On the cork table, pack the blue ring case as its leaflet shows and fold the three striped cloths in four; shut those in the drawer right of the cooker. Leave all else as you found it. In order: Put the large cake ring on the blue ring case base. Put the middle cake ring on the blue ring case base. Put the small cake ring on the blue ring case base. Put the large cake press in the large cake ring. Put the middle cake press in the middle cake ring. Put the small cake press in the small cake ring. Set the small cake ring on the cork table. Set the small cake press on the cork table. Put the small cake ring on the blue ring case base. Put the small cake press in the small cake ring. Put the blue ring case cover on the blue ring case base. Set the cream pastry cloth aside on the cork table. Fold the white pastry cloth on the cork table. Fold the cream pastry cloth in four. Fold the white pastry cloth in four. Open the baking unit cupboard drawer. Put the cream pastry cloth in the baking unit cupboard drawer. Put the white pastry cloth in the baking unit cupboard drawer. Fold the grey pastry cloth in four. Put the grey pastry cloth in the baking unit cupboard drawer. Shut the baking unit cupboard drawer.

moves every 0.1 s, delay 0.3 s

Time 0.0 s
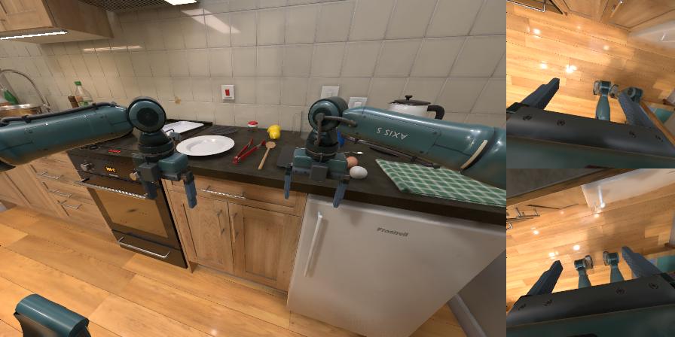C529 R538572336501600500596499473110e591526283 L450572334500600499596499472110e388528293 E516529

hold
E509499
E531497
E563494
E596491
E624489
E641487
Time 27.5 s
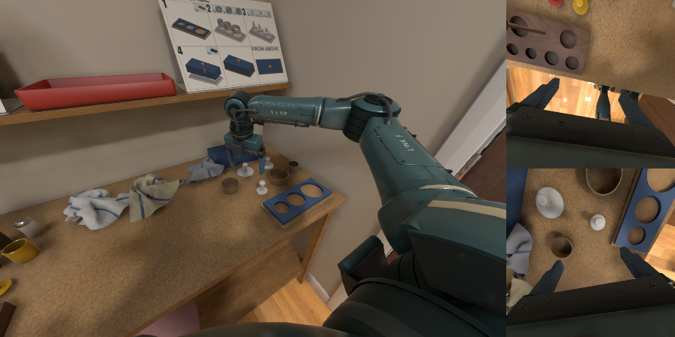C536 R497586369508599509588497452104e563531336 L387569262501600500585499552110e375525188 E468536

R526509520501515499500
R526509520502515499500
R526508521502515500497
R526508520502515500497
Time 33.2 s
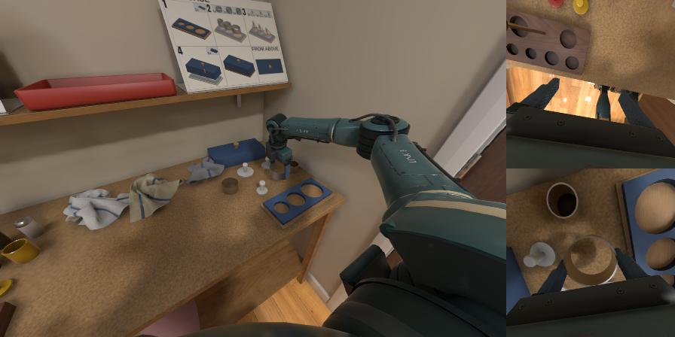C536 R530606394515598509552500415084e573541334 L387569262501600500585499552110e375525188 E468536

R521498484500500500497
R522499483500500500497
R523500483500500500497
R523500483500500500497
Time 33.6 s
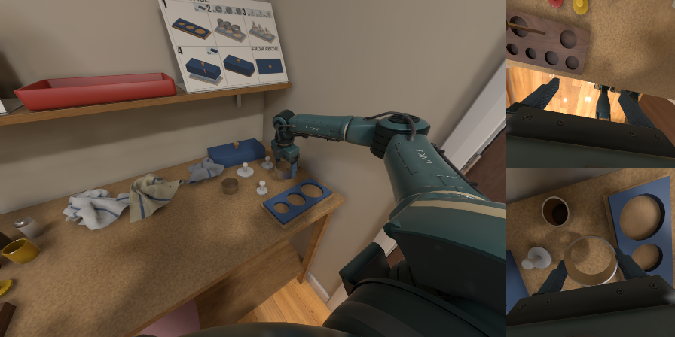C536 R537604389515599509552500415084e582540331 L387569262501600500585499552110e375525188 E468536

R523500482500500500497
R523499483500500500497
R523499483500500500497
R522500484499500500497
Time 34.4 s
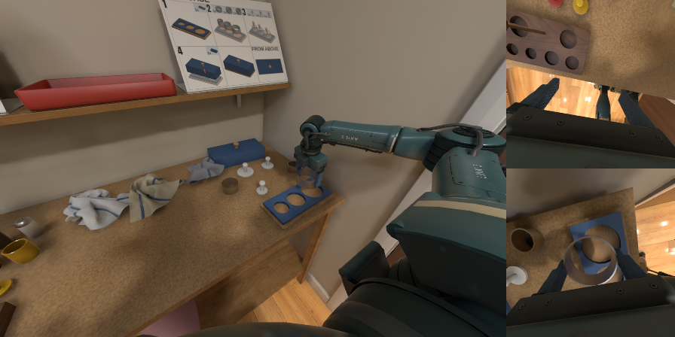C536 R556604375514599509553500415084e601541317 L387569262501600500585499552110e375525188 E468536

R502510498
R501508499
R500504500
hold
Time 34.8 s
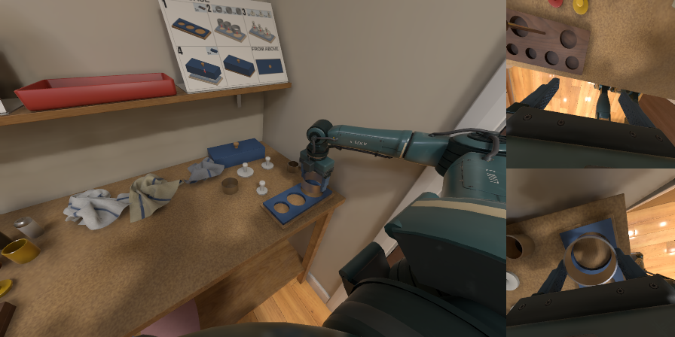C536 R559607373514599509553500415084e604542315 L387569262501600500585499552110e375525188 E468536

hold
hold
R500503500
R500506500
R500508500
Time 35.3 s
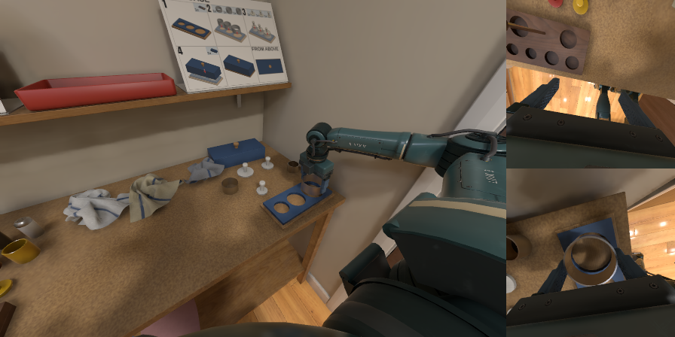C536 R559608373514599509553500415084e604542315 L387569262501600500585499552110e375525188 E468536

R500507500
R500507500
R499507500
R499505500
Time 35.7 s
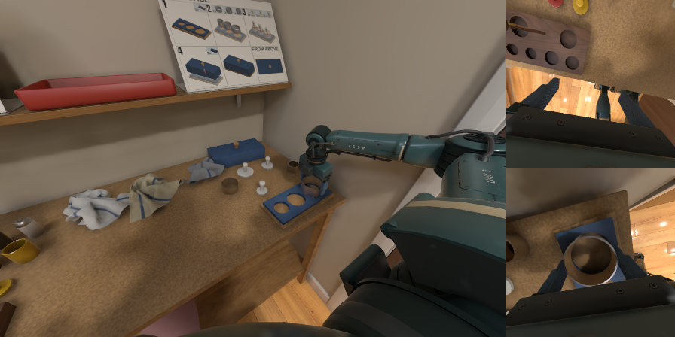C536 R559611373514599509552500415084e603543315 L387569262501600500585499552110e375525188 E468536

R499503500500500500497
R499503500500500500497
R499503500500500500497
R499503500500500500497
R499503500500500500497
R499503500500500501497
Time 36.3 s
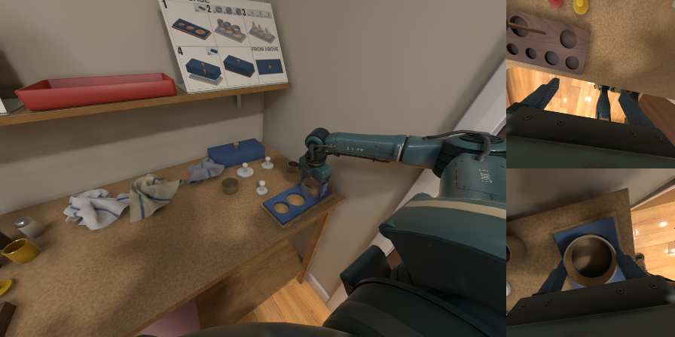C536 R559612373515598509552499415083e603543316 L387570262501600500585499552110e375525189 E468536

R499503500501500501497
hold
hold
R499503500500500500517
hold
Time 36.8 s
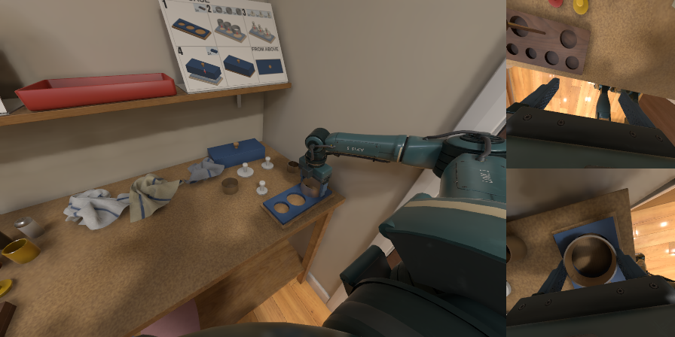C536 R559612373515598509552500415083e603543315 L387569262501600500585499552110e375525189 E468536

hold
hold
hold
hold
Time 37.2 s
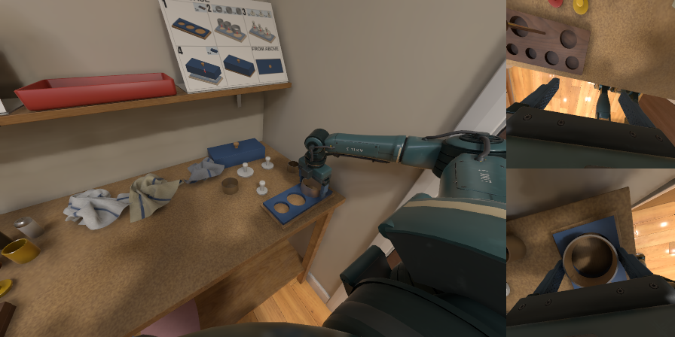C536 R559613373515598509552500415100e603543315 L387569262501600500585499552110e375525188 E468536

hold
hold
hold
R501499500
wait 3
R500492500
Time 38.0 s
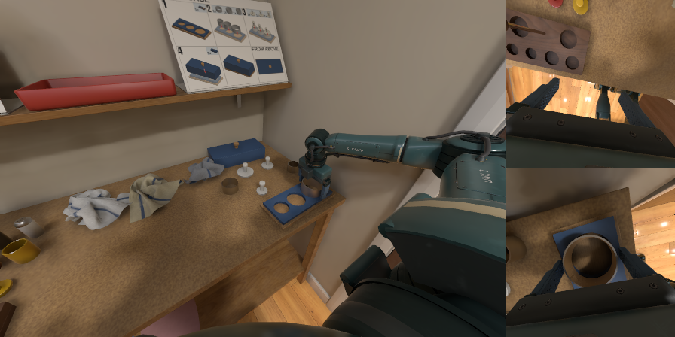C536 R559613373515598509552500415100e603543315 L387569262501600500585499552110e375525188 E468536

R500484500
R500479500
R500479500
R500480500
R500481500
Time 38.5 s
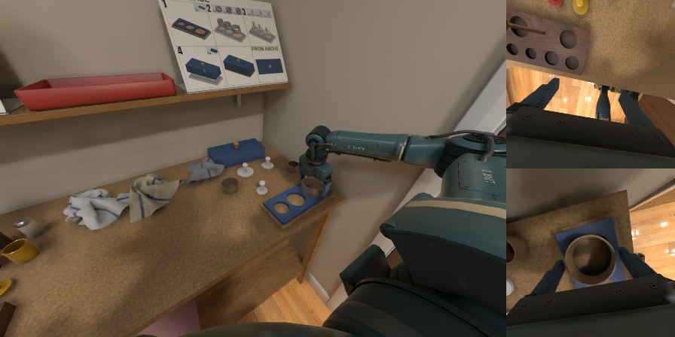C536 R559608373515598509552500415100e604542315 L387569262501600500585499552110e375525188 E468536

R496482500
R491485501e495494504
R482489501e489492509
R475494502499500500497
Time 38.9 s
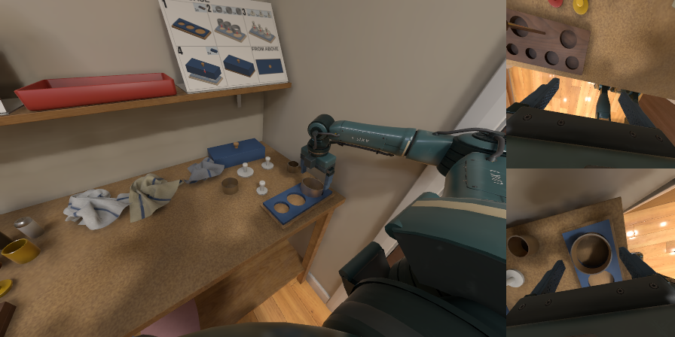C536 R559601373515598509552500415100e604542314 L387569262501600500585499552110e375525188 E468536

R468497503
R464500503
R463501503
R463500504500500500497
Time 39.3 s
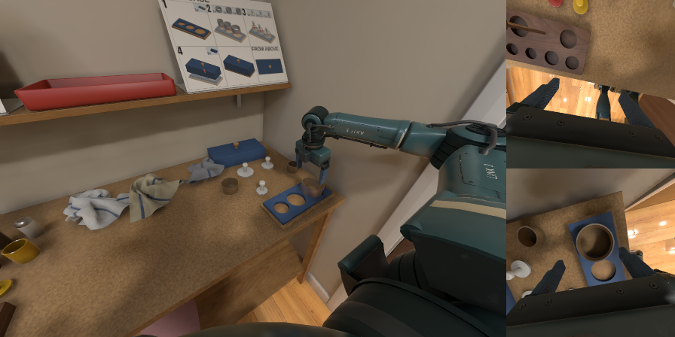C536 R550595374515598509552500415097e598538320 L387569262501600500585499552110e375525188 E468536

R463500504
R462501503
R462501503
R463500503
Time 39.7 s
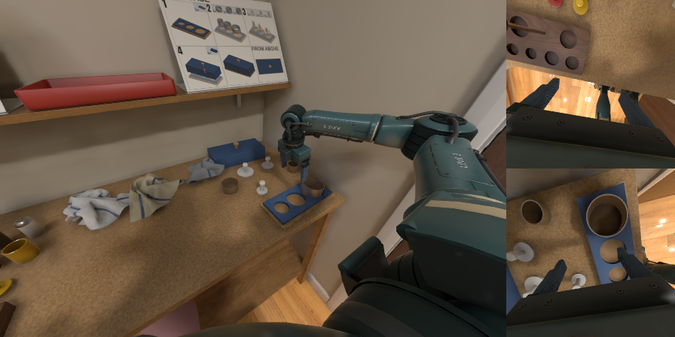C536 R536596375515598509552499415094e590537326 L387569262501600500585499552110e375525188 E468536

R463500503
R463501504500500501496
R462501504
R463500503e466495508
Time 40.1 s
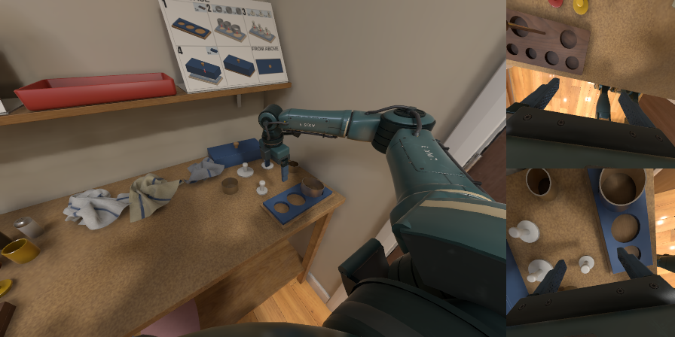C536 R518596376515598508552499415094e574536334 L387569262501600500585499552110e375525188 E468536

R463500503e464496507
R463500504501500500497
R462501503
R463501503
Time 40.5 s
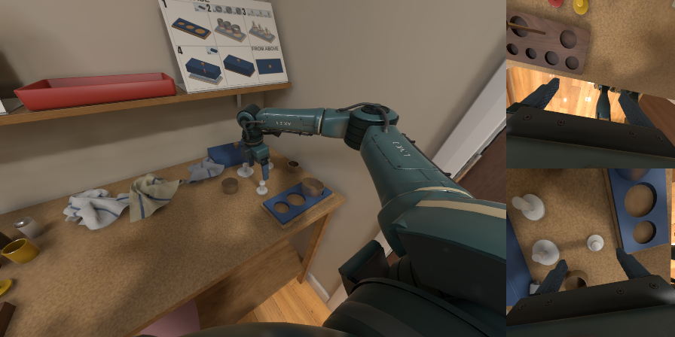C536 R502596378515599508552499415090e559535338 L387569262501600500585500552110e375525188 E468536

R466502503
R472504503
R480507502
R488510501
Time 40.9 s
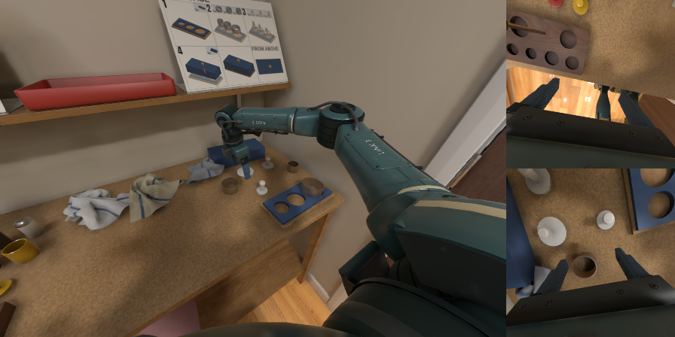C536 R488596379515598509552500414087e547536339 L387569262501600500585499552110e375525188 E468536

R494512501
R498513501
R500509500
hold
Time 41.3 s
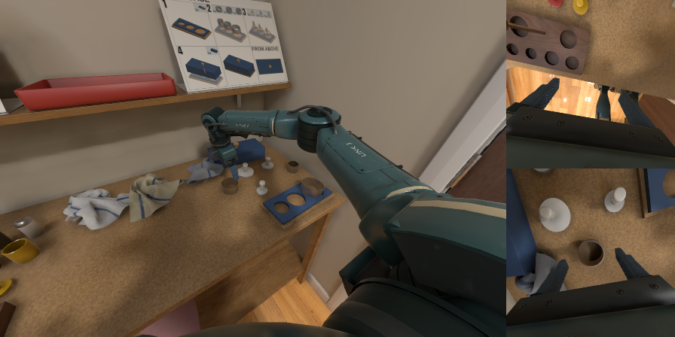C536 R479600380515598509552500414087e536538338 L387569262501600500585499552110e375525188 E468536

hold
hold
R499506500
R499513500
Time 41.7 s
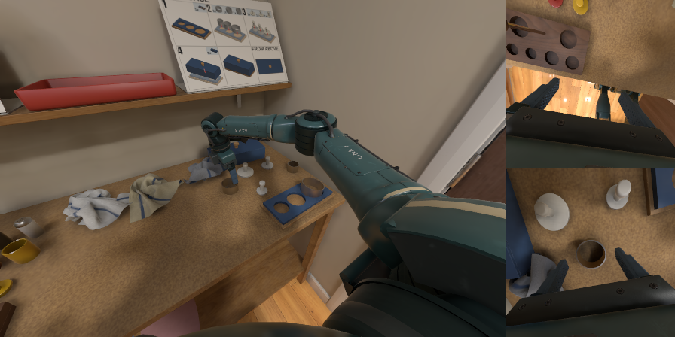C536 R478603380515598509552500415087e536540338 L387569262501600500585499552110e375525188 E468536

R499517500
R499517500
R499517500
R498516500
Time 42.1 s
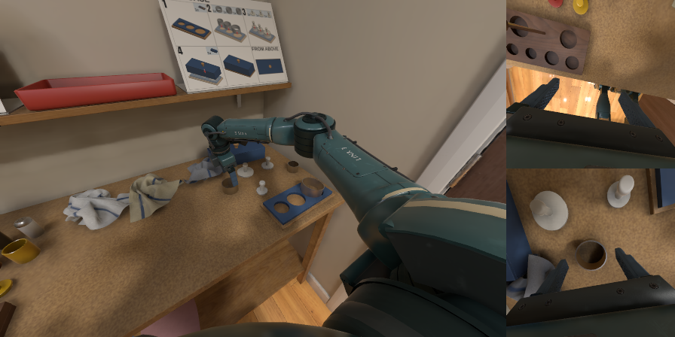C536 R478607380515598509552500414087e535542338 L387569262501600500585499552110e375525188 E468536

R498516500
R499515499
R499510499
hold
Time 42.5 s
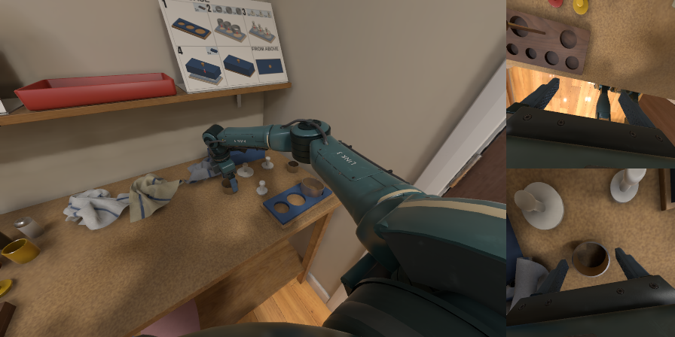C536 R477614380515598509552500414087e534545338 L387569262501600500585499552110e375525188 E468536

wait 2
R501500500500500500497
R501500500500500500497
R500500501500500500497
R499500500500500500497
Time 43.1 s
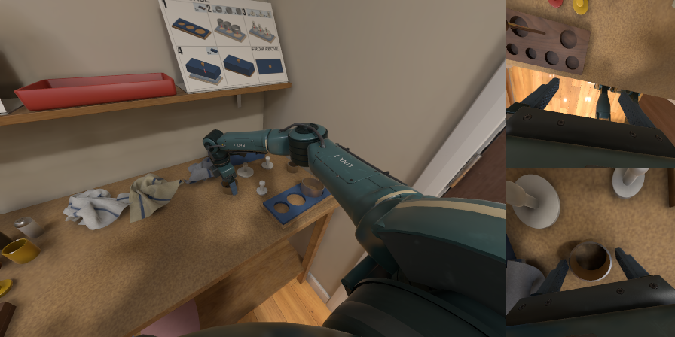C536 R477617379515598509552500415087e533547338 L387569262501600500585499552110e375525188 E468536

hold
R500500500500500500497
hold
R500500500500500500497
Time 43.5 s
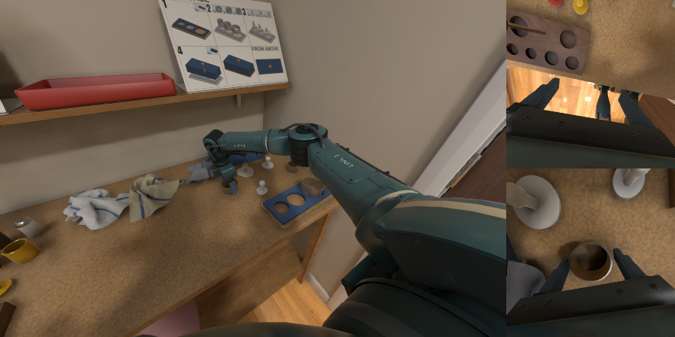C536 R477617379515598509552500415081e533547338 L387569262501600500585499552110e375525188 E468536

hold
R500500500500500500497
hold
R500500500500500500497
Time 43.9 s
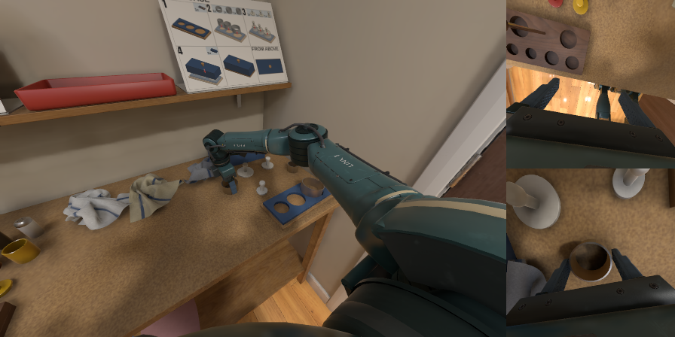C536 R477617379515598509552500415075e533547338 L387569262501600500585499552110e375525188 E468536

hold
R500500500500500500497
hold
R500499500500500500497
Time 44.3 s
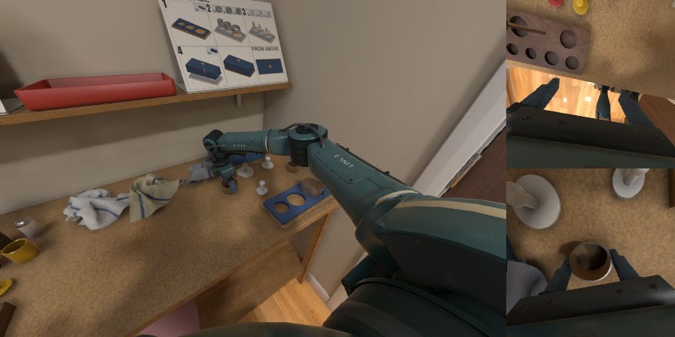C536 R477617379515598509552500415069e533547338 L387569262501600500585499552110e375525188 E468536

hold
R500500500500500500497
R500500500500500500497
R500500500500500500497
R500500500500500500497
R500500500500500500497
R500500500500500500497
R500494500500500500497
R500485500500500500497
R500478500500500500497
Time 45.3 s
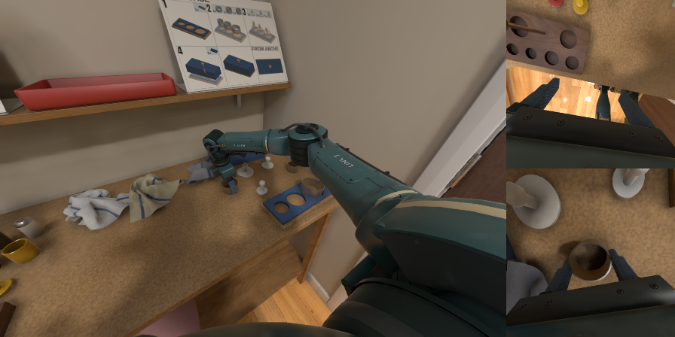C536 R477617379515598509552500415066e533547338 L387569262501600500585499552110e375525188 E468536

R500477500500500500497
R500476500500500500497
R500476500500500500497
R502478499500500500497
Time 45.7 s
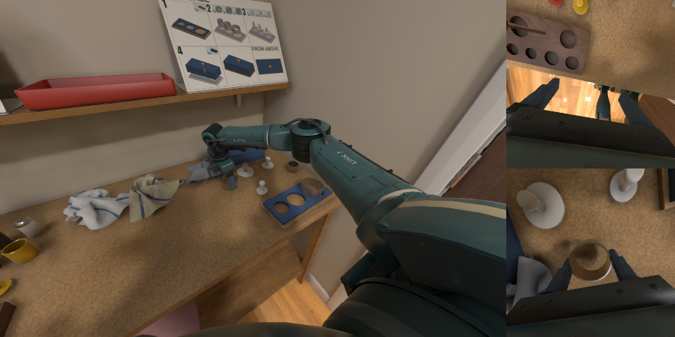C536 R477609379515598509552500415066e534543338 L387569262501600500585499552110e375525188 E468536

R506481498500500500497
R512485497500500500497
R518490495499500500497
R525494493499500500497
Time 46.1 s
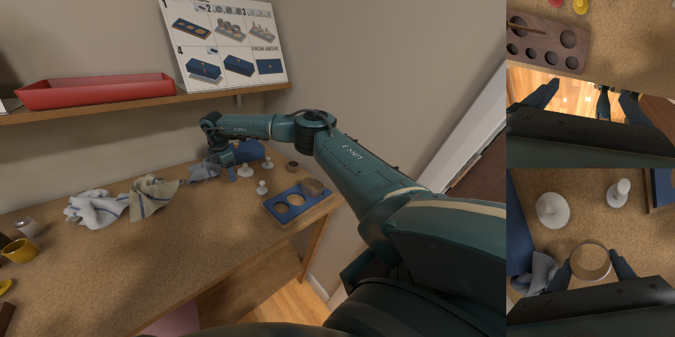C536 R478600379515598509552500415066e537538338 L387569262501600500585499552110e375525188 E468536

R530498491500500500497
R532500490500500500497
R533501490500500500497
R533500490500500499497
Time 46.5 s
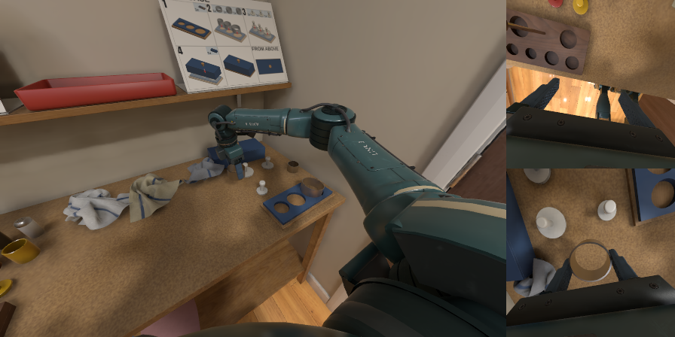C536 R486597377514599509552500415066e545537339 L387569262501600500585499552110e375525188 E468536

R533500490500500499497
R532500490e534498492
R533501490e532497491
R533501490
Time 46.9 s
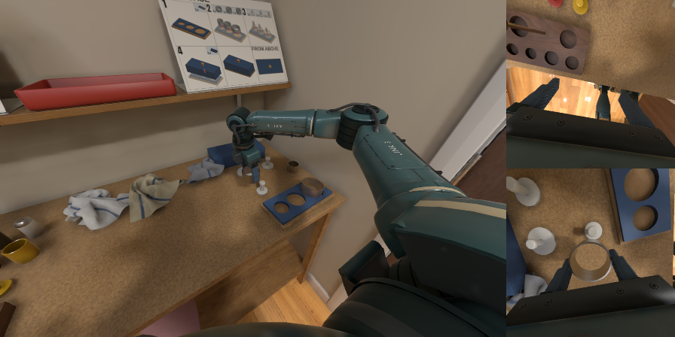C536 R501597373515598509552500415066e560536338 L387569262501600500585499552110e375525188 E468536

R533500490
R533500490
R532500490
R532500490
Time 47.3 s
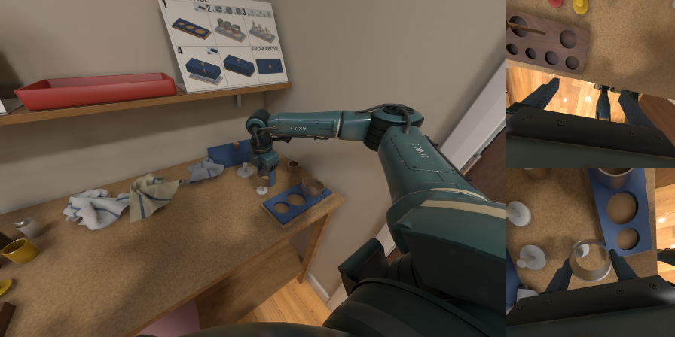C536 R515597368515598510552500415066e574536334 L387569262501600500585499552110e375525188 E468536

R533500490
R531501490
R528503491
R522507494
